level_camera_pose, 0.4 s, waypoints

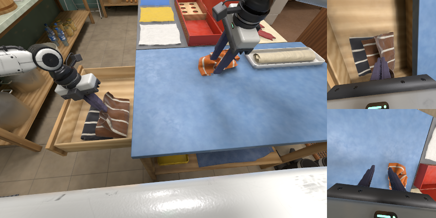R 191 313 410, -6 97 25, -8 -25 96, 51. L -256 473 320, 23 97 2, 97 -23 8, 3. Base. Head -5 56. Camera 1250, 0 83 56, 100 0 0
R548578353494597525492475596051 L436618330523597502597477508003 B500500500 E500500

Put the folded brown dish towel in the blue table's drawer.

R548578352 L433622330529596503595471508000
